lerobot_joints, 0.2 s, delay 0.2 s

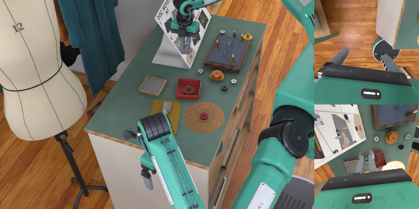R joints 111 27 -108 87 -71 83 -45, 641 -116 165, 0 0 -100, -98 -20 0, 12. L joints -51 84 79 125 104 -115 33, 348 488 224, 0 0 -100, 0 -100 0, 110. Torso joints 608. Base. Camera -75 965 1209, 44 -52 -73, -82 -57 -9
{"right_j1.pos": 110.6, "right_j2.pos": 26.6, "right_j3.pos": -107.7, "right_j4.pos": 86.5, "right_j5.pos": -71.2, "right_j6.pos": 83.3, "right_j7.pos": -45.4, "right_grip.pos": 11, "left_j1.pos": -50.6, "left_j2.pos": 83.8, "left_j3.pos": 79.4, "left_j4.pos": 125.2, "left_j5.pos": 104.1, "left_j6.pos": -115.4, "left_j7.pos": 32.6, "left_grip.pos": 100, "t1.pos": 608.4, "forward.pos": 0.0, "left.pos": 0.0, "turn_left.pos": 0.0}

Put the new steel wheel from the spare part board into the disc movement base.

{"right_j1.pos": 113.4, "right_j2.pos": 41.3, "right_j3.pos": -110.0, "right_j4.pos": 100.7, "right_j5.pos": -73.4, "right_j6.pos": 83.3, "right_j7.pos": -46.1, "right_grip.pos": 0, "left_j1.pos": -50.5, "left_j2.pos": 83.9, "left_j3.pos": 79.5, "left_j4.pos": 125.1, "left_j5.pos": 104.2, "left_j6.pos": -115.5, "left_j7.pos": 32.6, "left_grip.pos": 100, "t1.pos": 607.0, "forward.pos": 0.0, "left.pos": 0.1, "turn_left.pos": 0.0}
